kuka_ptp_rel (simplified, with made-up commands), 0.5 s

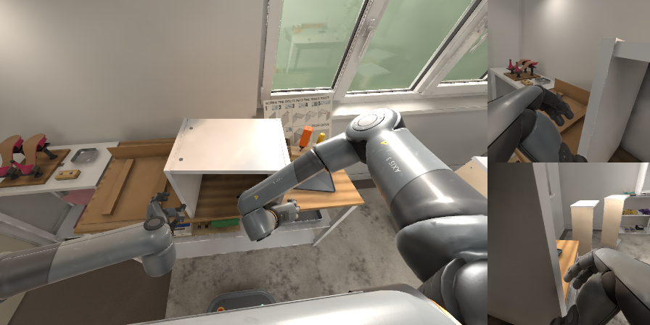R joints 80 37 -114 110 -133 99 33, 430 -186 919, 64 -7 -77, -11 -99 0, 55, tips 17 11 124, 27 82 125, 6 82 125, -16 83 121. L joints 25 72 -67 137 162 85 -23, 454 207 968, 70 -28 -66, -52 -83 -19, 56, tips 17 -10 124, 27 -83 125, 6 -83 124, -13 -41 67. Torso joints 768. Base. Head -6 49. Camera 128 -8 1525, 66 -7 -75, -11 -99 0

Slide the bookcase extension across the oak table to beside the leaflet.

R: PTP_REL {A1 0.02, A2 0.04, A3 0.01, A4 -0.09, A5 0.02, A6 -0.10, A7 -0.13}
L: PTP_REL {A1 -17.14, A2 -20.70, A3 21.93, A4 -6.57, A5 1.00, A6 9.70, A7 -12.20}
L: GRIP(55.0)
L: SET_thumb({thumb_x 0.0, thumb_y -1.3, thumb_z 0.0})
L: SET_index({index_x -0.1, index_y 1.1, index_z 0.0})
L: SET_middle({middle_x 0.0, middle_y 1.1, middle_z 0.0})
L: SET_ring({ring_x -0.1, ring_y 1.2, ring_z -0.1})
